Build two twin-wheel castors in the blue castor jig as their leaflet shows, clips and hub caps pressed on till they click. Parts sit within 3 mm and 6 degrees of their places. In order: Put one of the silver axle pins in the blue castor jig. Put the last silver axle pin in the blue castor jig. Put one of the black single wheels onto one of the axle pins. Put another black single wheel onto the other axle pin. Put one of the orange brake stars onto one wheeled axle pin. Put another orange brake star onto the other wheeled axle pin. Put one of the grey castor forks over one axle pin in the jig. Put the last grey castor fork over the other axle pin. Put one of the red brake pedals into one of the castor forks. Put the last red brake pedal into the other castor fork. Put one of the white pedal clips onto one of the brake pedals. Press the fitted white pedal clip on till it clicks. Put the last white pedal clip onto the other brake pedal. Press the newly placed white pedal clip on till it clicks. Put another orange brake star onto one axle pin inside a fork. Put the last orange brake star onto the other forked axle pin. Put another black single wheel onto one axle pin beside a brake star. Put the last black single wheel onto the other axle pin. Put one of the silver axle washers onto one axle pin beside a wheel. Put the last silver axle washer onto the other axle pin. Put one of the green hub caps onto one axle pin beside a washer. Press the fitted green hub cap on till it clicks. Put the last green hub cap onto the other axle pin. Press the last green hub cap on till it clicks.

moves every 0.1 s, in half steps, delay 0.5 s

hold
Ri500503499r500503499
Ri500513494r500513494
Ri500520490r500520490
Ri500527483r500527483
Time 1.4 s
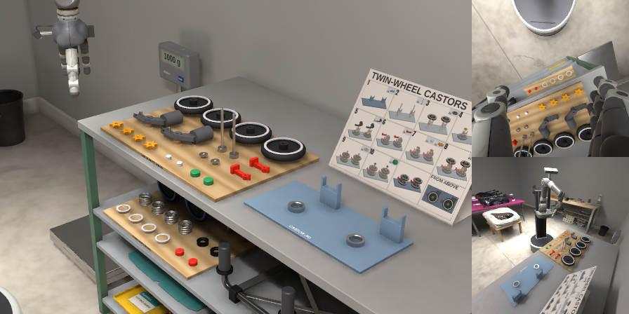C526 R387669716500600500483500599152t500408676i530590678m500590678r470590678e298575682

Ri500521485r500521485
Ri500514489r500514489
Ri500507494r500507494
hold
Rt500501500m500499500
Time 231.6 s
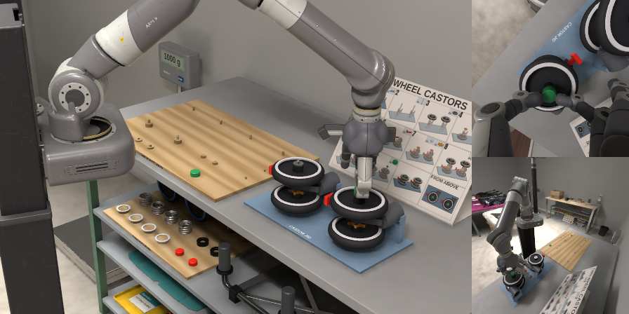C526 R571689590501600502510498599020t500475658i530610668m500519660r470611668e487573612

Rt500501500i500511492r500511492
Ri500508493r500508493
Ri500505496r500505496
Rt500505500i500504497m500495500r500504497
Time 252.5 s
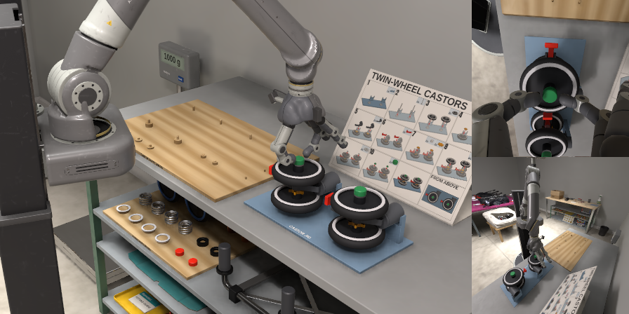C526 R540690629502600501578498563028t500473658i530625657m500525660r470625657e463556633

Rt500502499i500496504m500499499r500493506
Rt500504499i500494505m500497499
R499496502i500493505m500497499r500492506
R499492502i500494505r500492506
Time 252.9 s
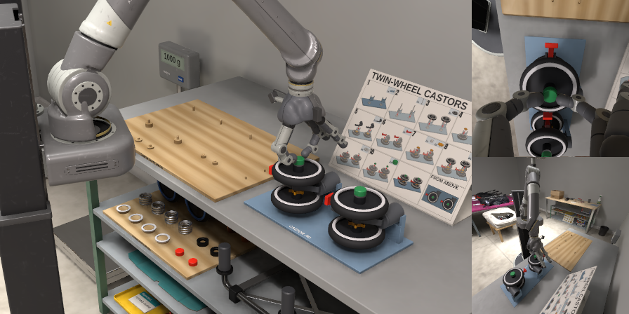C526 R540689629502600501578498563021t500476658i530625657m500519660r470625657e463556633

Ri500493505m500496498r500492505
R500496500i500493505r500493505
Rt500503499i500496503
Ri500496502
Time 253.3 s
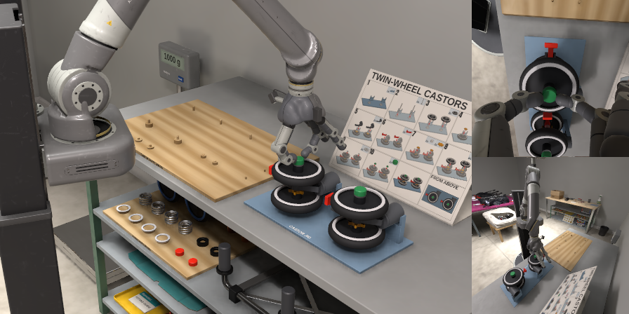C526 R540690629502600501578498563020t500476658i530621660m500519660r470620661e463556633

Ri500497502m500499500
Rt500503501i500514489m500498502r500516488
Rt500505501m500497502
Rm500496501
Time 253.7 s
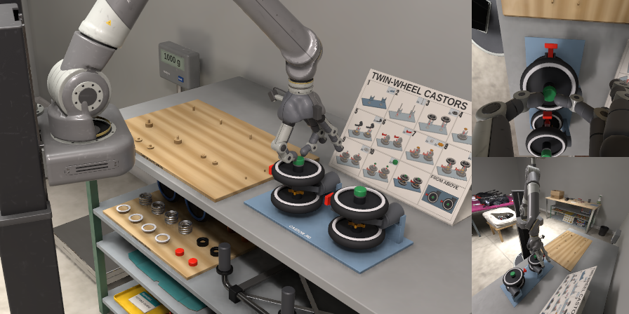C526 R540688629502600501578498563015t500478657i530612667m500516659r470610668e463556633

Rt500505500m500495500
Rt500504500m500495500
Rt500504500m500495500
Rt500504500
Rt500504500
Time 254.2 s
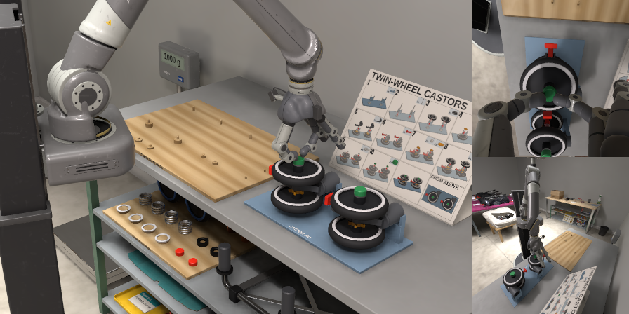C526 R540688629502600501578498563010t500481658i530621661m500514660r470621661e463556633

Rt500504500
Rt500501499i500499501m500497498
Rt500501498i500495504m500495497r500496503
Ri500494505r500496504
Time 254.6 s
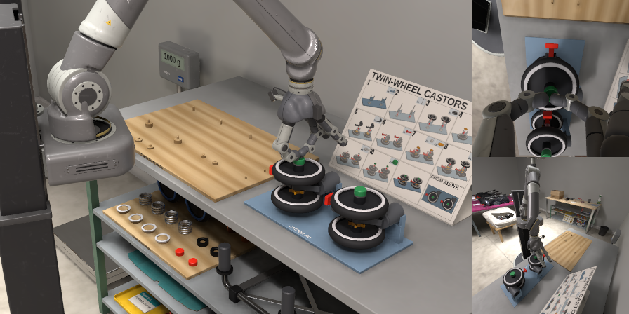C526 R540688629502600501578498563000t500486658i530625657m500509660r470624657e463556633

R500502500t500495500i500497502m500504500r500498502
R500502500t500486501i500503498m500516500r500502498
R500504500t500480501i500505496m500523500r500503497
Rt500481501m500520500r500503497
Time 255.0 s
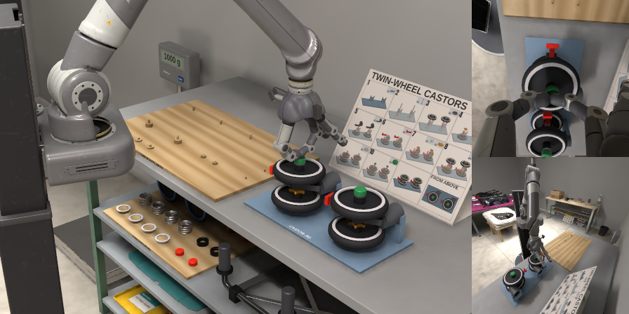C526 R540688629502600501578498563000t500488658i530625657m500508661r470624657e463556633

Rt500483501
R500498500t500487502
R500486500t500490502r500505496
R500468500t500496501
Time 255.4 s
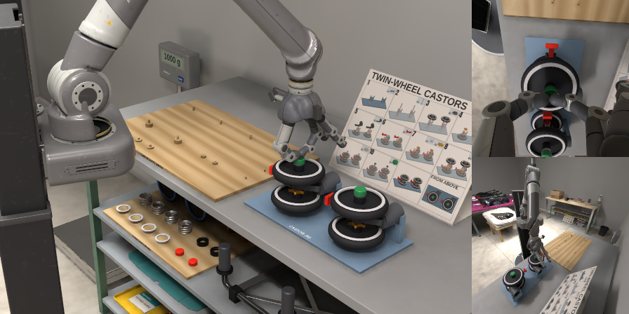C526 R540688629502600500578498563005t500483657i530621660m500512660r470622660e463556633

R496446499t500503500r500503497
R490430497t500505500e458476493
R478420496t500505500
R464422496
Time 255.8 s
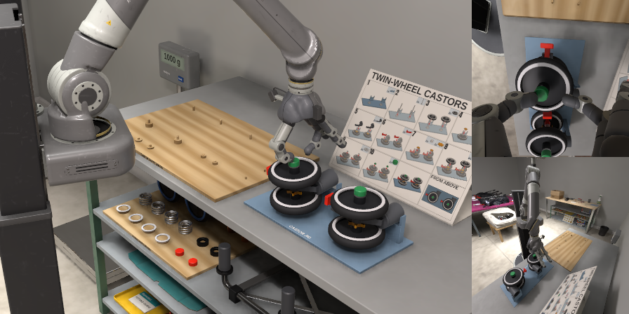C526 R540688629502600500578498563041t500466657i530625657m500531660r470621660e463556633

R452434493
R446452492
R454470494
R468484495
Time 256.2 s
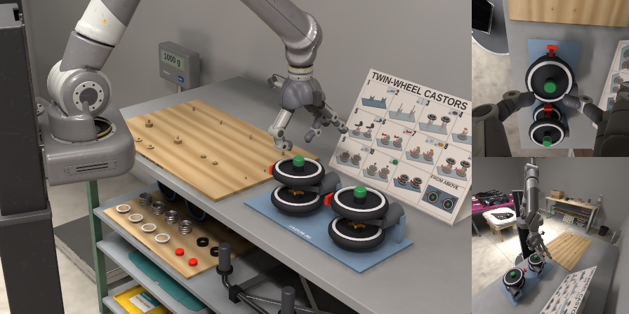C526 R540680629502600501578498563047t500462658i530625657m500532660r470625657e456552632

R486494498
R496500499
hold
hold
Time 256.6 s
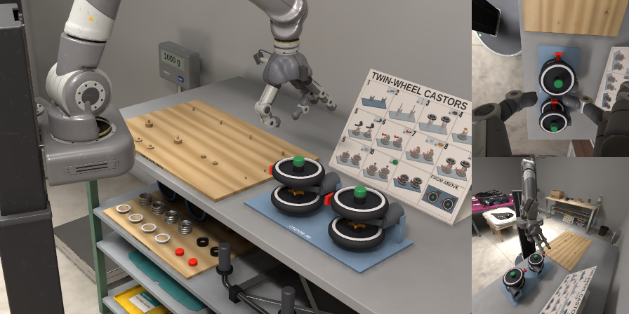C526 R529663627503600501578497563043t500466658i530625657m500532660r470625656e442545625

hold
hold
hold
hold
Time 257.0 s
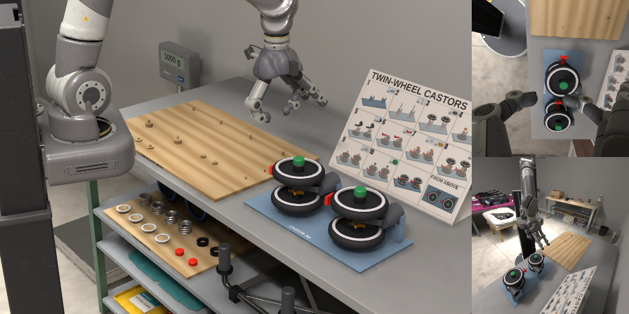C526 R525661627503600501578497563043t500466658i530625657m500532660r470625656e437543623

hold
hold
hold
hold
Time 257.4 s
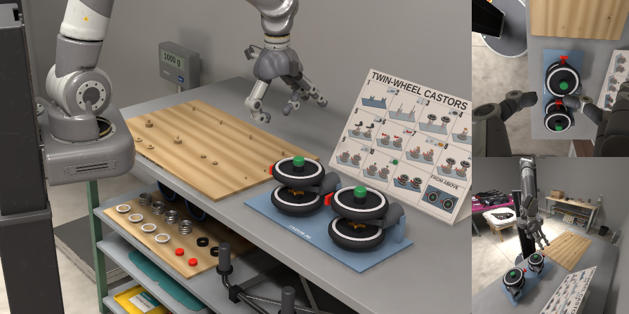C526 R525661627502600500578498563043t500466658i530625657m500532660r470625656e437543623

hold
hold
hold
hold
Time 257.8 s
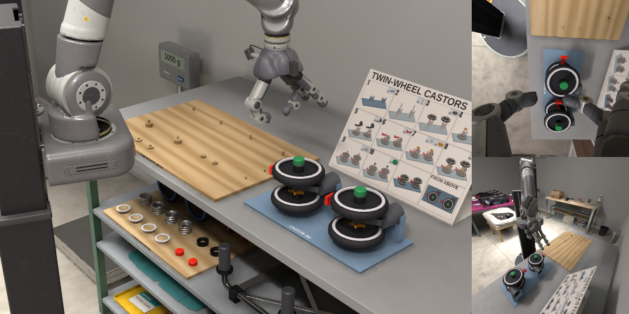C526 R525661627502600500578498563043t500466658i530625657m500532660r470625656e437543623

done
